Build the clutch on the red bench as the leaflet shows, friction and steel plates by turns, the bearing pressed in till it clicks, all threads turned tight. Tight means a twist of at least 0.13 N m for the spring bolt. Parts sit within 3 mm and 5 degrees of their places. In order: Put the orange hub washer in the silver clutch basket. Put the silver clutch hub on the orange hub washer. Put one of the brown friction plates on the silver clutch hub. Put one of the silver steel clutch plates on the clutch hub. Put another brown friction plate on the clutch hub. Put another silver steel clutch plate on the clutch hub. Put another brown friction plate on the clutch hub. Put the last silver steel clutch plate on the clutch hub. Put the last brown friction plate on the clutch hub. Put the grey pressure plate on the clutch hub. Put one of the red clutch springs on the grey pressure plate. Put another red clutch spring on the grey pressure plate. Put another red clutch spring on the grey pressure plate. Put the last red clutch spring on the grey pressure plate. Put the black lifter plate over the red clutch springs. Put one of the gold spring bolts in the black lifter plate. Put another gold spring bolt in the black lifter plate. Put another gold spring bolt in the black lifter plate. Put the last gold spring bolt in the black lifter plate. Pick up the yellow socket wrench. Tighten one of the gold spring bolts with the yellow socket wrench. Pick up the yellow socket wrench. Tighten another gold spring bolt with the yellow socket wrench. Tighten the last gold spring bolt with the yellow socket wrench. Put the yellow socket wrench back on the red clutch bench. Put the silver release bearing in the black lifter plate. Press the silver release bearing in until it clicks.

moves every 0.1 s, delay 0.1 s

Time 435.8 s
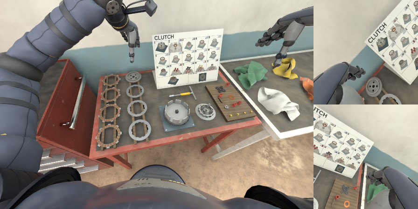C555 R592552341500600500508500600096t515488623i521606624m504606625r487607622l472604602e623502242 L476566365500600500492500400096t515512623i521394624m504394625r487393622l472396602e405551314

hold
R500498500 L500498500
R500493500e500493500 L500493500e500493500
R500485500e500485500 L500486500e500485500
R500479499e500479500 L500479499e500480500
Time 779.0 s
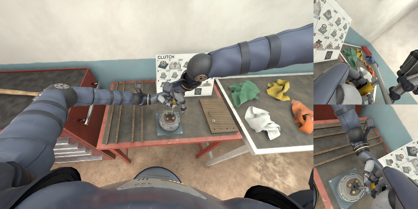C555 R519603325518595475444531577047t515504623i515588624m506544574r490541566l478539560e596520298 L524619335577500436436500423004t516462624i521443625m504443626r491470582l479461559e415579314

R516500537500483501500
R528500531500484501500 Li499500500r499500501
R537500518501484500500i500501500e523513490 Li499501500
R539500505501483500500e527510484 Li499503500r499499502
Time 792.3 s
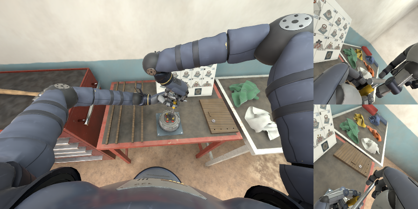C555 R523605336500600500600500505047t514504623i515589624m506544574r490541566l478539560e567528311 L524619335577500436436500423005t515462625i521443625m504443626r491469582l479461559e415579314

R500489501500468500500e513482492
R500498500500454500500e519484491
R501500499501450500500
R500500499501450500500
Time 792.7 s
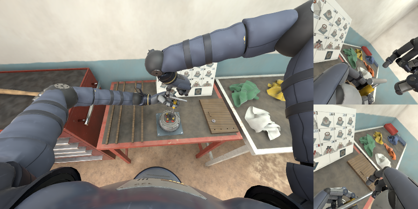C555 R523601337500600499585500553047t515504623i515589624m506544574r490541566l478539560e575522308 L524619335577500436436500423005t515462625i521443625m504443626r491469582l479461559e415579314

R500500500500449500500e538494485
R500500500500449500500
R500499500500449501500e546500479
R501499500500449501500
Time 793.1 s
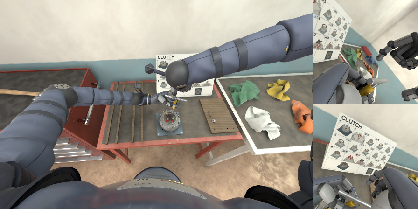C555 R522601336500600500526500597047t515504623i515589624m506544574r490541566l478539560e592520301 L524619335577500436436500423005t515462625i521443625m504443626r491469582l479461559e415579314

R501500499500449501500e544506475
R501501499500453501500
R500500501500458501500e522499482
R500500501500462500500e511492487
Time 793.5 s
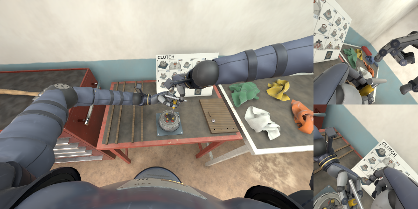C555 R522601336500600500456500590047t515504623i515589624m506544574r490541566l478539560e606522292 L524619335577500436436500423005t515462625i521443625m504443626r491469582l479461559e415579314

R500499501500466500500
R500499501500470501500e508507496
R500499502500472501500e514527500
R501500501500471501500e515542503
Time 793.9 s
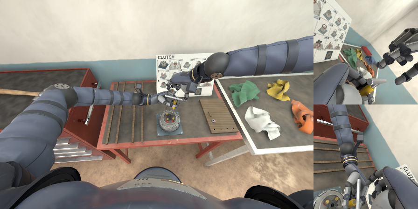C555 R523600336500600500419500559047t515504623i515589624m506544574r490541566l478539560e610525290 L524619335577500436436500423005t515462625i521443625m504443626r491469582l479461559e415579314

R501501501500467500500e512552506
R501501500500463500500e503552510
R500501500500459500500
R500500500500454500500
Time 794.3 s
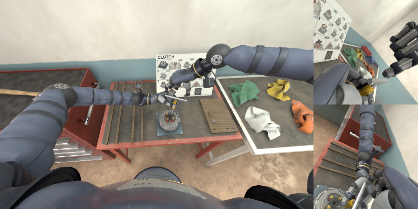C555 R523601336500600500401500513047t515504623i515589624m506544574r490541566l478539560e611544294 L524619335577500436436500423005t515462625i521443625m504443626r491469582l479461559e415579314

R499503500500460500500
R499511500500478501500
R500517500
R501518499
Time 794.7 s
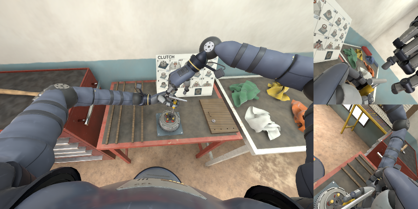C555 R523604336499600499405499468047t515504623i515589624m506544574r490541566l478539560e606551298 L524619335577500436436500423005t515462625i521443625m504443626r491469582l479461559e415579313

R500514499500510499500
R500507500500530499500
R500501500501536500500e519487484
R500498499501521501500
